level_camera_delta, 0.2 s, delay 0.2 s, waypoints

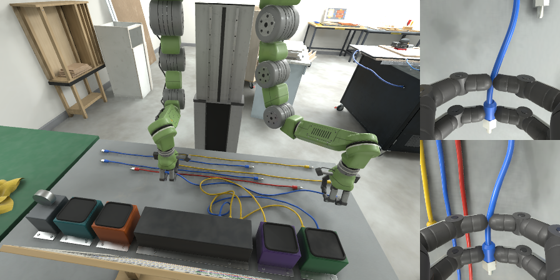R -146 625 563, 0 99 13, -8 13 -99, 0, tips 18 -9 130, 18 7 130, -18 11 129, -18 -13 130. L 475 618 458, 0 100 0, 23 0 97, 0, tips 18 9 130, 18 -6 130, -18 -12 130, -18 13 129. Base. Camera 662, 2 61 79, 100 -3 0

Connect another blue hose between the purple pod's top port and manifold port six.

R521482475498473499500t500515489i500476482m500479485r500523485 L466464493500522500500t500484488i500524482m500522485r500478486 B501500499
